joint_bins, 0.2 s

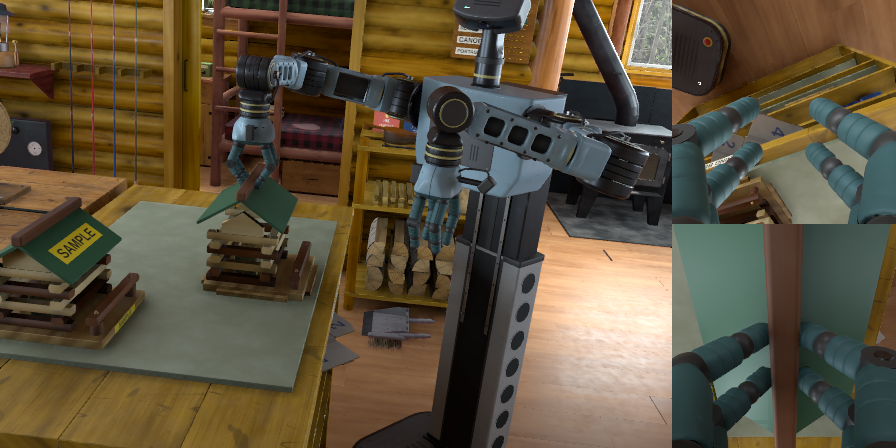R joints 103 25 -95 64 -80 95 83, 581 -154 229, 0 0 -100, -72 70 0, 13, tips 19 -14 129, 19 15 130, -19 15 130, -19 -14 130. L joints 93 55 -78 91 -88 105 59, 505 288 236, 0 0 -100, 93 37 0, 32, tips 19 24 131, 19 -24 131, -19 -24 131, -19 24 131. Torso joints 773. Base. Camera 1328 992 629, -62 -71 -34, -77 63 8

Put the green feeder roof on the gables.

123 129 126 132 125 122 131 0 128 128 128 128 128 128 128 128 128 128 128 128 128 128 128 128 128 128 128 73 128 128 128 128 128 128 128 128 128 128 128 128 128 128 128 128
